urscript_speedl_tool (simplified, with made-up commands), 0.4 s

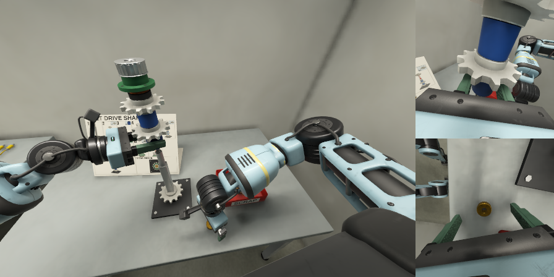R 12 558 194, 1 100 1, -53 0 85, 110. L -143 259 308, 85 17 50, 51 0 -86, 44. Base. Head -17 40. Camera 1333, 0 64 77, 100 0 0

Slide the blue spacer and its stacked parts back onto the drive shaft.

right: speedl(in_tool([0.000, -0.001, 0.009, 0.00, 0.00, -0.02]), a=5)
right: rq_move(0)
left: speedl(in_tool([-0.005, -0.001, 0.001, 0.00, 0.00, 0.00]), a=5)
left: rq_move(177)
set_base([0.000, 0.000, 0.000])
set_head([0.00, 0.00])
